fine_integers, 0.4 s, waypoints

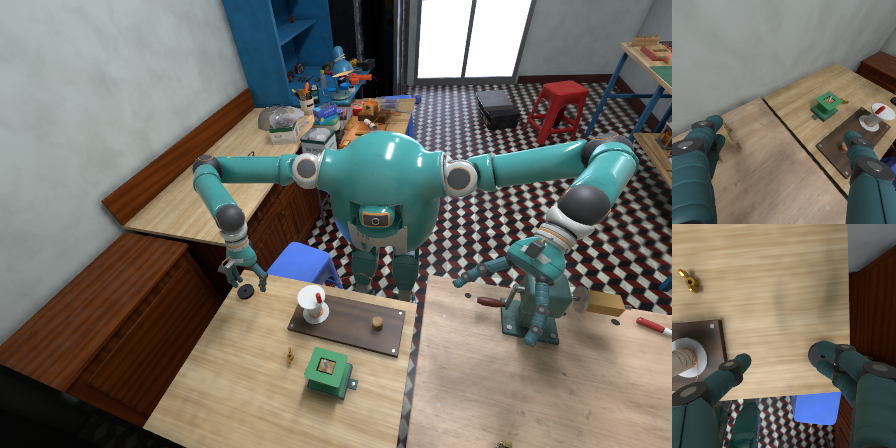R 412 -341 105, 19 -2 -98, -10 -100 0, 71, tips 0 -45 146, 12 43 146, -12 43 146. L 500 278 300, 61 -54 -58, -67 -74 0, 126, tips 0 75 146, 12 -74 147, -12 -74 147. Base. Camera 849 133 830, -68 -26 -68, -25 96 -12
41174,-34140,10458,31163,-1501,2929,7148,0,-4512,14557,1152,4344,14619,-1151,4349,14628,50037,27818,30005,23658,-9120,12232,12610,0,7540,14555,1151,-7408,14653,-1152,-7408,14653,0,0,0

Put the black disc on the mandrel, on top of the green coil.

36857,-41520,5706,31365,-1635,73,7180,0,-4470,14481,1152,4383,14620,-1151,4387,14629,50022,27823,30010,23670,-9121,12235,12610,0,7573,14573,1151,-7410,14652,-1152,-7410,14652,-2,1,1
